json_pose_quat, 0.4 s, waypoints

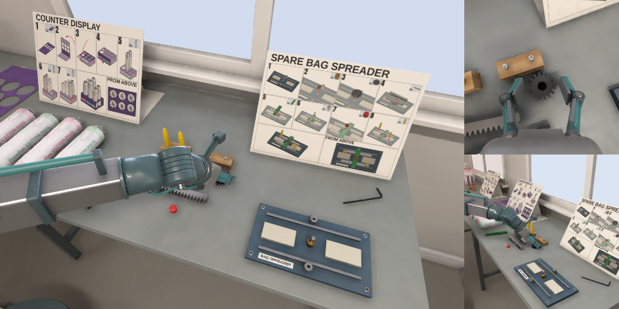R 601 -569 30, 62 -19 -76, -30 -95 0, 67. Base. Camera 178 -721 617, 64 18 -75, 29 -96 2
{"arm": {"position": [0.601, -0.569, 0.030], "rotation": [0.051, 0.929, -0.141, 0.339], "gripper": 0.067}, "base": [0.000, 0.000, 0.000]}

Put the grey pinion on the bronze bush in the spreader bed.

{"arm": {"position": [0.601, -0.569, 0.023], "rotation": [0.053, 0.927, -0.143, 0.342]}}
